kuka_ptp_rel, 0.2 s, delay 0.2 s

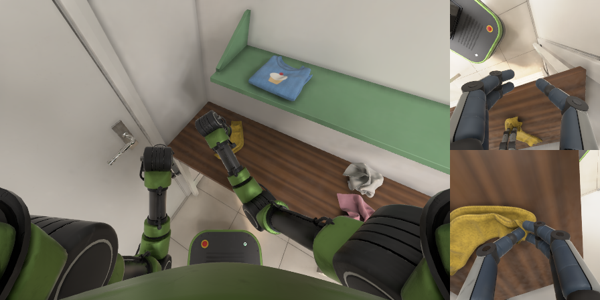R joints -34 21 97 -36 -108 -114, 521 22 848, -7 7 -100, -69 72 10, 0, tips 0 -8 145, 12 5 146, -12 6 147. L joints -6 -10 140 -22 -92 -148, 412 227 877, 7 -4 -100, 83 55 4, 34, tips 0 26 145, 12 -25 146, -12 -25 146. Torso joints 540. Base. Camera 101 1 1531, 52 0 -85, 0 -100 0

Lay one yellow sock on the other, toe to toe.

R: PTP_REL {A1 0.43, A2 0.13, A3 -0.12, A4 0.68, A5 0.12, A6 -0.28}
R: GRIP(0.3)
L: GRIP(34.0)
